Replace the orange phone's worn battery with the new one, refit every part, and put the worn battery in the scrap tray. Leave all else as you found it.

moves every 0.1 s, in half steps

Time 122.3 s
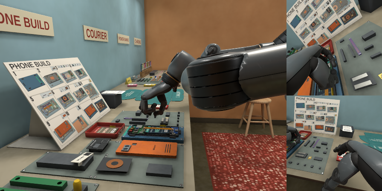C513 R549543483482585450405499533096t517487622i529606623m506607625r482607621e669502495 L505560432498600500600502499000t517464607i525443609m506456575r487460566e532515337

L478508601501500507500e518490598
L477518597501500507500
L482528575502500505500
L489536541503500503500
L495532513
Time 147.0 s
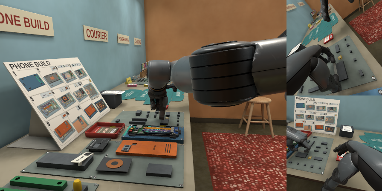C513 R549543483482585450405499533096t517487622i529606623m506607625r482607621e669503495 L515565442501600503501503400021t517480608i526429610m506455564r487458557e531510328

hold
L493486486
L478476469
L458480444500502500500t500495499m500500499r500499499
L444490421500504500500
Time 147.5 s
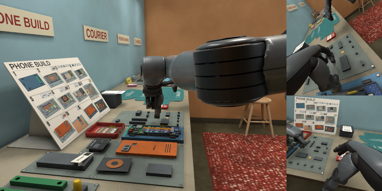C513 R549543483482585450405499533096t517487622i529606623m506607625r482607621e669503495 L509561433501600503500503400021t517480608i526429610m506455564r486457557e531509323

L437498411500504500500
L439504416498504499500i500506498e510498450
L455512436498504499500e508500464
L471518460e504502480
Re500502500 L488516482
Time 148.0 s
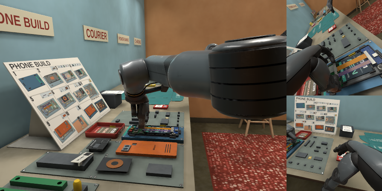C513 R549543483482585450405499533096t517487622i529606623m506607625r482607621e669503495 L497564416501600503497503400021t516480608i526429610m506455563r486457556e533509311

L494504493
hold
hold
L502506501t501494498
L502510501t501490497i499510496m500500501r500501501
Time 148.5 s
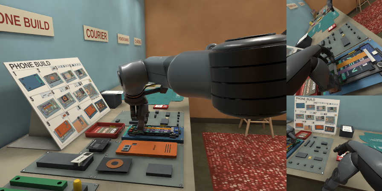C513 R549543483482585450405499533096t517487622i529606623m506607625r482607621e669502495 L497565416501600502497502400021t516480608i526429610m506455563r486457556e533509311

L500512500500498500500t501489496i499511495
L500512500t502488496i499512495
L500514500r500499500
L500516500m500500499
L500522500
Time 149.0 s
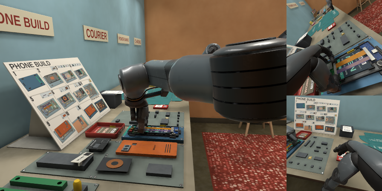C513 R549543483482585450405499533096t517487622i529606623m506607625r482607621e669502495 L497567416501600503498503400021t516480608i526429609m506455564r486457557e533510311

L500526500
L500526500
L500524500
L500512500
L500500500
L500498500
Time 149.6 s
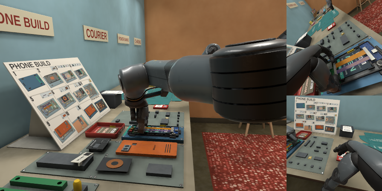C513 R549543483482585450405499533096t517487622i529606623m506607625r482607621e669502495 L497567415501600502498502400021t516480608i526429609m506455563r486457557e533510311

hold
hold
Lt501494499i500506498
R498500499 Lt500500499i500500499
Lt500501500i500499500
Lt500502500i500498500
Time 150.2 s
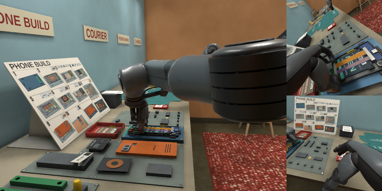C513 R549543483482585450405499533096t517487622i529606623m506607625r482607621e669502495 L497567416501600502498502400021t516480608i526429609m506455563r486457557e533510311

L500498500t500503500i500497500
Lt500503500i500497500
Li500497500m500501503r500501503
Lt501500500m500500506r500502506
Lm500500506r500502507
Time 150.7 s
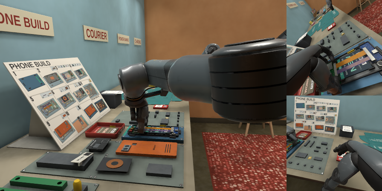C513 R549543483482585450405499533096t517487622i529606623m506607625r482607621e669502495 L497566416501600502498502400026t516483608i527425609m506456566r487458560e533510311

Lm500500506r500502506
L500494500m500500505r500501504
R502500501 L500480500m500500505
L500476500m500500503
hold
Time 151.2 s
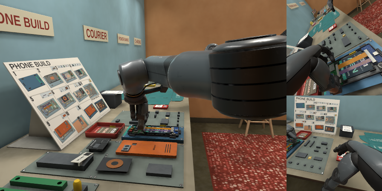C513 R549543483482585450405499533096t517487622i529606623m506607625r482607621e669502495 L497563416501600503498503400026t517483608i527425609m506456574r487460566e533509311

L502498501
hold
hold
L497494497500494500500t500504502i500496502
L490488492500486500500
L485488485501478498500
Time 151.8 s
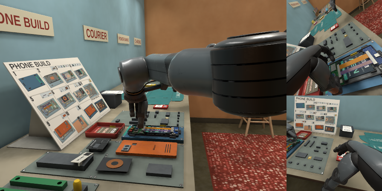C513 R549543483482585450405499533096t517487622i529606623m506607625r482607621e669502495 L496562415501600502503502400030t517486609i527422611m506456575r487460566e533508310

L480492481501470498500
L476496479501466498500
L474496480501464498500
L474496480500464500500
L474498478498462499500e504486486
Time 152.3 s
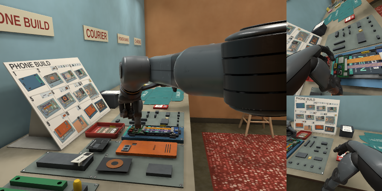C513 R549543483482585450405499533096t517487622i529606623m506607625r482607621e669502495 L489560410502600503534502406031t517487610i527421611m506456575r487460566e534506305

Re500498500 L474500478501462498500
L476498479501464498500
L474500478500464500500
L474502478500464500500
L474498480501462498500
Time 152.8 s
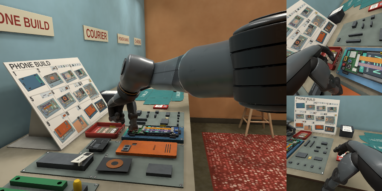C513 R549543483482585450405499533096t517487622i529606623m506607625r482607621e669502495 L482560404502600504564502423031t517487610i527421611m506456575r487460566e536505302

L474498478499462497500
L476500479499464497500
L476502479500464500500
L474502478500464500500
L474500478501464498500
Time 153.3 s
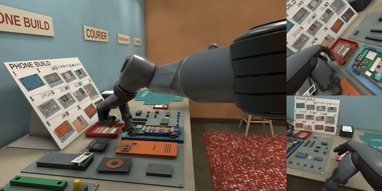C513 R549543483482585450405499533096t517487622i529606623m506607625r482607621e669502495 L476560398502600504586501449031t517487610i527421611m506456575r487460566e536507302

L474502480501464498500
L475504481498464499500
L474504478498462499500
L474504478498464499500
L475508481501466498500
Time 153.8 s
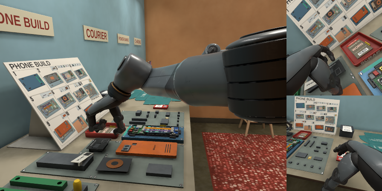C513 R549543483482585450405499533096t517487622i529606623m506607625r482607621e669502495 L468561393502600505598499481031t517487610i527421611m506456575r487460566e535508304

L479512483501468498500e496504514
L485518485500476500500e494502515
L490522492498486499500
L495516496500492500500
hold
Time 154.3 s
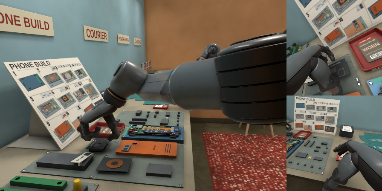C513 R549543483482585450405499533096t517487622i529606623m506607625r482607621e669502495 L465565390502600506600498501031t517487610i527421611m506456575r487460566e534510307

hold
hold
L499510497
L499518497
L499516497
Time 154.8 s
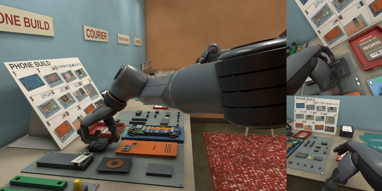C513 R549543483482585450405499533096t517487622i529606623m506607625r482607621e669502495 L465568389502600506600498501031t517487610i527421611m506456575r487460566e534511307

hold
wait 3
Lt500498498i500502498
Lt500495498i499505498
hold
Lt500495499i500504499
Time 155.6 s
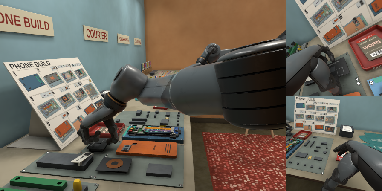C513 R549543483482585450405499533096t517487622i529606623m506607625r482607621e669502495 L464568389502600506600498501027t517484608i527424609m506456575r487460566e534511307

Lt501498500i500502499
L500500500498500499500t501497500i500504499m500500498r500500498
Lm500500497r500500497
Lt500496499m500500497
Lt500495499i499505499m500500497r500499498
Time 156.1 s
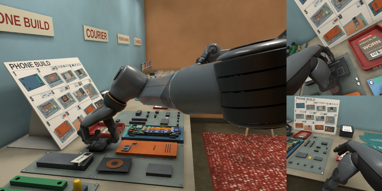C513 R549543483482585450405499533096t517487622i529606623m506607625r482607621e669502495 L464568389502600505600498501026t517483608i527425609m506456572r487460563e534511308

L500496500
L500490500
L500482500
L500480500
L500486500
